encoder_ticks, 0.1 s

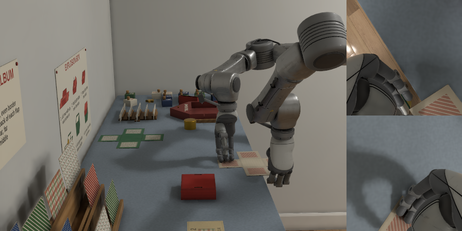R joints 78 42 -77 84 -91 79 -36, 613 -40 27, -3 65 -76, 3 -76 -65, 23, tips 15 28 134, 25 70 135, 6 66 134, -11 70 131. L joints 101 51 -119 113 -83 41 -14, 480 77 10, 3 -71 -70, 3 -70 71, 22, tips 15 -32 135, 25 -69 135, 6 -70 135, -11 -70 131. Torso joints 628. Base. Camera 736 1537 591, 2 -97 -26, -100 -2 -3
2932,2526,1166,3001,1015,2944,1637,23,15,28,134,25,70,135,6,66,134,-11,70,131,3200,2627,698,3339,1107,2515,1885,22,15,-32,135,25,-69,135,6,-70,135,-11,-70,131,628,0,0,2048

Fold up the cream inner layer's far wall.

2926,2523,1163,2998,1011,2939,1636,23,15,31,134,25,70,136,6,69,135,-11,69,131,3198,2614,700,3332,1105,2515,1895,22,15,-31,134,25,-70,135,7,-69,135,-11,-70,131,628,0,0,2048
